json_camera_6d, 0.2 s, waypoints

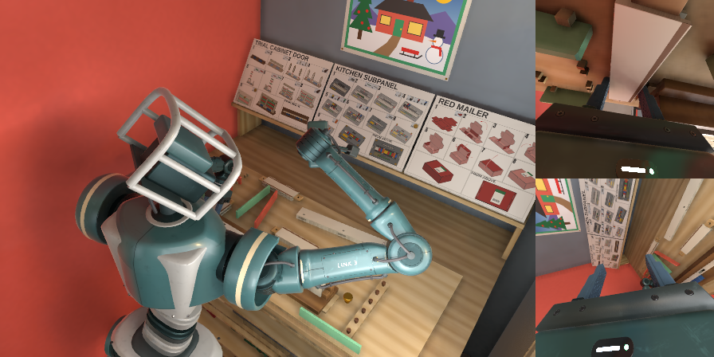R 144 -92 1153, 21 -9 97, 5 100 8, 70. L -225 138 1659, -34 92 18, 78 39 -50, 50. Base. Camera 1154, 3 -80 -61
{"right": {"position": [0.144, -0.092, 1.153], "rotation": [0.977, -0.028, -0.213, 0.047, 0.996, 0.082], "gripper": 0.070}, "left": {"position": [-0.225, 0.138, 1.659], "rotation": [0.528, 0.030, 0.849, 0.776, 0.389, -0.496], "gripper": 0.050}, "base": [0.000, 0.000, 0.000]}

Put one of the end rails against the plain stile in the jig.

{"right": {"position": [0.143, -0.094, 1.154], "rotation": [0.976, -0.030, -0.214, 0.048, 0.996, 0.081], "gripper": 0.070}, "left": {"position": [-0.229, 0.140, 1.663], "rotation": [0.521, 0.024, 0.853, 0.776, 0.404, -0.485], "gripper": 0.040}, "base": [0.000, 0.000, 0.000]}
